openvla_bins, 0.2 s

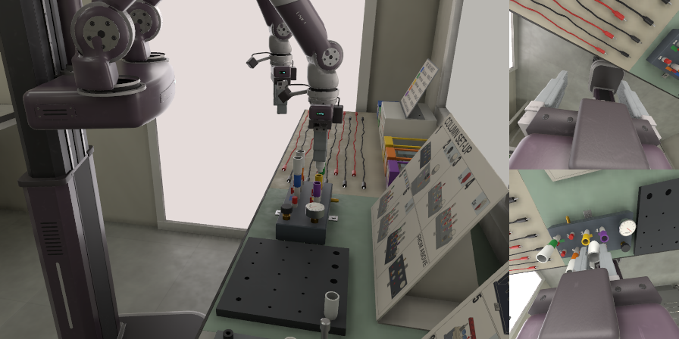R 152 -36 984, 2 93 37, -22 37 -90, 22. L 77 -195 1289, 1 92 38, 6 38 -92, 94. Base. Camera 1297, -1 -92 -38

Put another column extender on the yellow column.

129 124 139 128 128 128 51 128 128 128 128 128 128 255 128 128 128
